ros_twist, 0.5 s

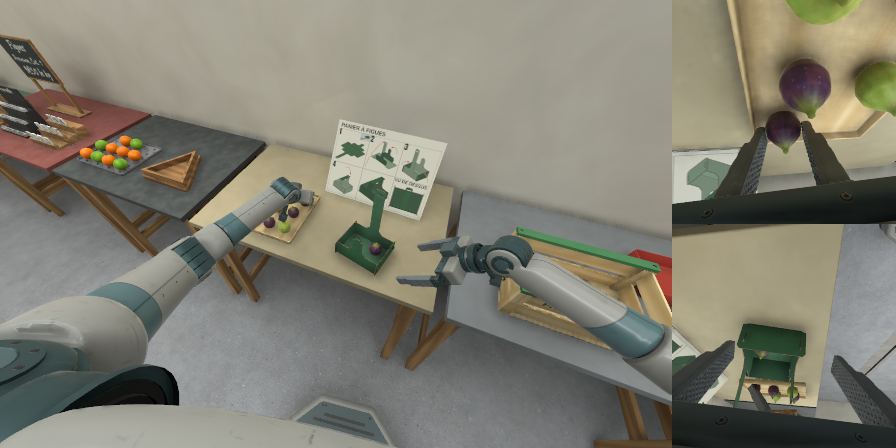R 571 -116 917, 28 60 -75, -91 41 -1, 128. L 844 306 836, 67 1 -75, -1 100 0, 46. Base. Head 13 49. Camera 132 17 1555, 64 14 -76, 22 -98 0

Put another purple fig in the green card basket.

right_twist: {linear: {x: 0.000, y: 0.000, z: 0.000}, angular: {x: 0.00, y: 0.00, z: 0.00}}
right_gripper: {position: 0.128}
left_twist: {linear: {x: -0.016, y: -0.005, z: 0.087}, angular: {x: 0.00, y: 0.01, z: -0.02}}
left_gripper: {position: 0.041}
cmd_vel: {linear: {x: 0.000, y: 0.000}, angular: {z: 0.000}}
head: {pan: 0.00, tilt: 0.00}
